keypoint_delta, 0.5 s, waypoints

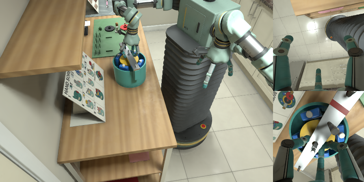R -56 733 935, -11 99 -4, 92 12 36, 26, tips 0 -33 147, 6 14 139, -6 14 139. L 308 592 617, 0 100 0, -47 0 88, 142, tips 0 82 147, 71 -41 147, -71 -41 147. Base. Camera 1780, -2 75 66, 100 3 0

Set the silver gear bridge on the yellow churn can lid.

R500500500495500498505501502t500496499i504502501m496502501 L500500500500500500500500500t500500500i500500500m500500500 B500500500
